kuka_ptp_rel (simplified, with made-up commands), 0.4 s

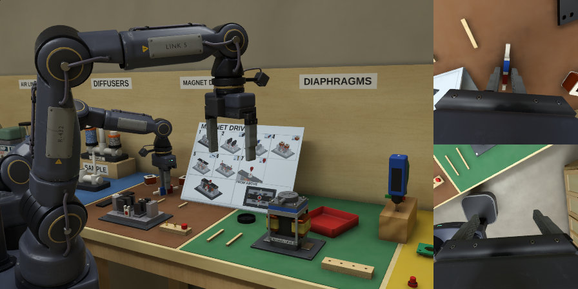R joints -4 3 -20 78 -18 93 -19, 375 -416 310, 0 0 -100, 0 -100 0, 110. L joints 22 58 39 61 -54 77 -164, 614 267 35, 0 0 -100, 4 100 0, 22. Torso joints 509. Base. Camera -184 -1082 499, 60 77 -20, 78 -62 -4

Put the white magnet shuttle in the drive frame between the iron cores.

L: PTP_REL {A1 0.17, A2 0.42, A3 -0.32, A4 0.42, A5 -0.19, A6 -0.78, A7 0.25}
L: GRIP(0.0)
